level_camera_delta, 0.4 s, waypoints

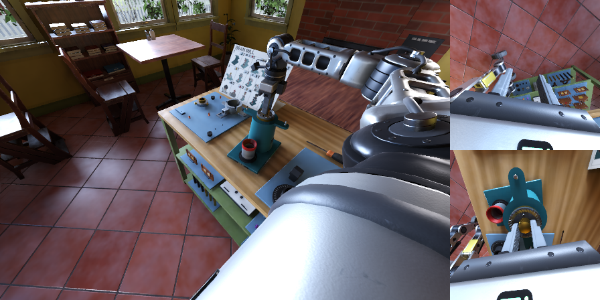R 163 353 549, 0 100 0, 58 0 81, 24. L -392 338 -2, 0 100 0, -21 0 98, 52. Base. Head -42 47. Camera 1341, 0 73 68, 100 0 0

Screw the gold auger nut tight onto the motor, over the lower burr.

R499503501500501500515 L499500501500500499499 B500500500
